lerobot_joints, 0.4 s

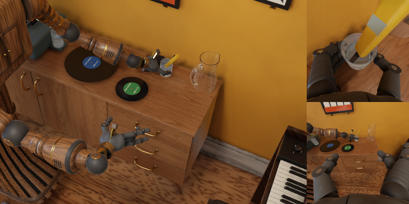R joints 43 -3 57 75 -96 10, 659 17 349, -8 97 -24, 100 8 -1, 99, tips 0 -59 145, 23 102 130, 0 58 147, -23 102 129. L joints 8 30 58 -30 -34 164, 562 673 46, 52 67 -54, 77 -64 -5, 63, tips 0 43 145, 23 -36 146, 0 -38 146, -23 -37 147. Torso joints 844. Camera 1124 -813 1609, -25 60 -76, 90 43 5
{"right_j1.pos": 42.9, "right_j2.pos": -2.8, "right_j3.pos": 57.2, "right_j4.pos": 75.0, "right_j5.pos": -95.7, "right_j6.pos": 9.8, "right_grip.pos": 79, "right_thumb_x.pos": 0.0, "right_thumb_y.pos": -59.2, "right_thumb_z.pos": 144.9, "right_index_x.pos": 23.0, "right_index_y.pos": 101.9, "right_index_z.pos": 129.6, "right_middle_x.pos": 0.0, "right_middle_y.pos": 57.8, "right_middle_z.pos": 146.9, "right_ring_x.pos": -23.0, "right_ring_y.pos": 102.2, "right_ring_z.pos": 129.5, "left_j1.pos": 8.2, "left_j2.pos": 29.6, "left_j3.pos": 57.8, "left_j4.pos": -29.8, "left_j5.pos": -34.5, "left_j6.pos": 164.0, "left_grip.pos": 50, "left_thumb_x.pos": 0.0, "left_thumb_y.pos": 43.2, "left_thumb_z.pos": 144.7, "left_index_x.pos": 23.0, "left_index_y.pos": -35.6, "left_index_z.pos": 146.5, "left_middle_x.pos": 0.0, "left_middle_y.pos": -37.9, "left_middle_z.pos": 146.3, "left_ring_x.pos": -23.0, "left_ring_y.pos": -37.0, "left_ring_z.pos": 146.6, "t1.pos": 843.8}

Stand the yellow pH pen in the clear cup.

{"right_j1.pos": 42.9, "right_j2.pos": -2.8, "right_j3.pos": 57.2, "right_j4.pos": 75.0, "right_j5.pos": -95.7, "right_j6.pos": 9.9, "right_grip.pos": 79, "right_thumb_x.pos": 0.0, "right_thumb_y.pos": -59.6, "right_thumb_z.pos": 144.8, "right_index_x.pos": 23.0, "right_index_y.pos": 102.2, "right_index_z.pos": 129.3, "right_middle_x.pos": 0.0, "right_middle_y.pos": 57.7, "right_middle_z.pos": 146.6, "right_ring_x.pos": -23.0, "right_ring_y.pos": 101.4, "right_ring_z.pos": 129.4, "left_j1.pos": 7.9, "left_j2.pos": 29.7, "left_j3.pos": 58.2, "left_j4.pos": -29.7, "left_j5.pos": -34.7, "left_j6.pos": 164.0, "left_grip.pos": 54, "left_thumb_x.pos": 0.0, "left_thumb_y.pos": 46.3, "left_thumb_z.pos": 145.7, "left_index_x.pos": 23.0, "left_index_y.pos": -45.6, "left_index_z.pos": 147.5, "left_middle_x.pos": 0.0, "left_middle_y.pos": -45.9, "left_middle_z.pos": 147.3, "left_ring_x.pos": -23.0, "left_ring_y.pos": -46.0, "left_ring_z.pos": 147.6, "t1.pos": 843.8}
